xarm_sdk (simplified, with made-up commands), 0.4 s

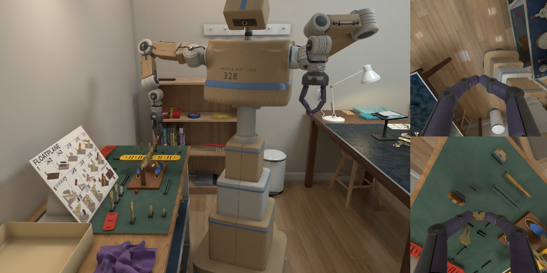R 66 -490 119, 0 0 -100, 58 81 0, 19, tips 0 -18 146, 0 18 146. L 347 320 392, 0 0 -100, 0 -100 0, 0, tips 0 9 145, 0 -5 146. Base. Camera 1557 320 667, -90 -32 -31, -33 94 -1
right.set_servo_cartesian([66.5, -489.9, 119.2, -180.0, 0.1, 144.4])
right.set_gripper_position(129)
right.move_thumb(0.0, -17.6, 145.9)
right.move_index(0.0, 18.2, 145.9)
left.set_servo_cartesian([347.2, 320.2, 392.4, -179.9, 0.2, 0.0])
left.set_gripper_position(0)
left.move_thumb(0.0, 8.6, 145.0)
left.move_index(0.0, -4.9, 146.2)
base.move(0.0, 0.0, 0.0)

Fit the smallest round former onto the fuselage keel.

right.set_servo_cartesian([95.9, -497.1, 176.2, -179.8, -0.2, 174.5])
right.set_gripper_position(29)
right.move_thumb(0.0, -7.8, 142.3)
right.move_index(0.0, 4.9, 141.3)
left.set_servo_cartesian([347.0, 320.3, 392.5, -179.9, 0.1, 0.0])
left.set_gripper_position(1)
left.move_thumb(0.0, 6.3, 144.1)
left.move_index(0.0, -0.8, 144.1)
base.move(-0.1, 0.0, 0.0)
